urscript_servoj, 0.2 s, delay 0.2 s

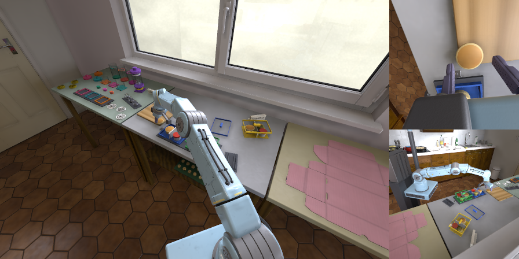R joints -3 70 19 37 -26 68 -51, 815 146 852, 25 23 -94, 67 -74 -1, 65. Torso joints 467. Base. Head -18 42. Camera 19 159 1462, 71 -23 -67, -31 -95 0
servoj([-0.0481, 1.2239, 0.3348, 0.6472, -0.4540, 1.1782, -0.8838])
rq_move(25)
set_torso([0.467])
set_base([0.000, 0.000, 0.0000])
set_head([-0.3135, 0.7322])

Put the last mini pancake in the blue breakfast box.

servoj([-0.0642, 1.2881, 0.3313, 0.5718, -0.4580, 1.1824, -0.9023])
